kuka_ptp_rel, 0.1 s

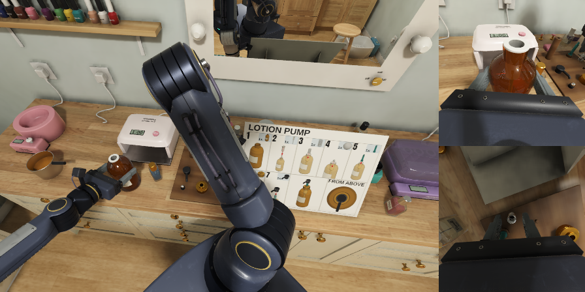R joints -16 49 -57 111 18 37 115, 347 -382 48, -22 -11 -97, -43 90 0, 42. L joints 33 81 53 99 0 -1 -95, 549 -68 103, 40 -85 -34, -91 -42 0, 78. Torso joints 583. Base. Head -42 53. Camera 29 -50 749, 45 -41 -80, -67 -74 0

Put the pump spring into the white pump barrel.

R: GRIP(8.7)
L: GRIP(72.0)
